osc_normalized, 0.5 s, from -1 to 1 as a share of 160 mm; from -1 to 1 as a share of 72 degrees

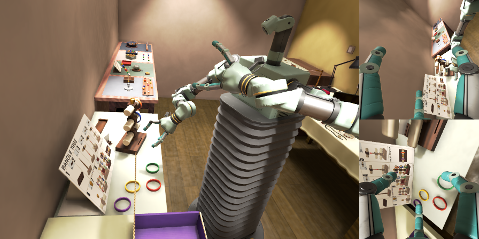R 498 -210 191, 60 -28 -75, -49 62 -62, 104, tips 0 -60 147, 52 30 147, -52 30 147. L 445 121 668, 1 -100 -7, -92 2 -40, 142, tips 0 82 147, 71 -41 147, -71 -41 147. Base. Camera 913 712 890, -45 -74 -49, -88 46 11

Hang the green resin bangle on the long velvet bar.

[0.015, 0.169, -0.529, -0.165, 0.004, 0.099, -0.46, 0.000, 0.000, 0.000, 0.000, 0.000, 0.000, 0.000, 0.000, 0.000, 0.000, 0.003, 0.000, 0.000, 0.000, 0.000, -1.00, 0.000, 0.000, 0.000, 0.000, 0.000, 0.000, 0.000, 0.000, 0.000, 0.000, 0.000, 0.000]
